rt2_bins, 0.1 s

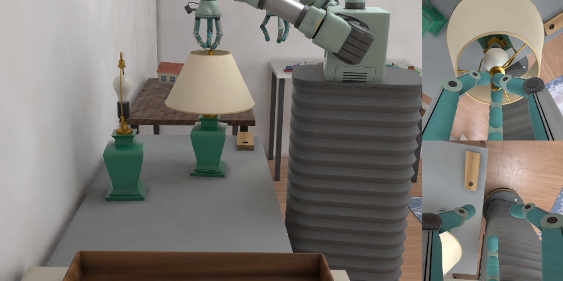R 286 -434 1171, 0 0 -100, -98 22 0, 56, tips 0 -36 146, 31 18 147, -31 18 147. L 500 -60 1186, 0 1 -100, 4 -100 -1, 10, tips 0 9 145, 10 -6 145, -18 -3 147. Base. Camera 172 1752 1421, 16 -94 -30, -98 -17 1

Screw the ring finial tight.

0 128 128 128 128 128 128 154 128 128 128 128 128 128 128 128 128 128 128 128 128 128 128 236 128 128 128 128 128 128 127 128 128 128 128 128
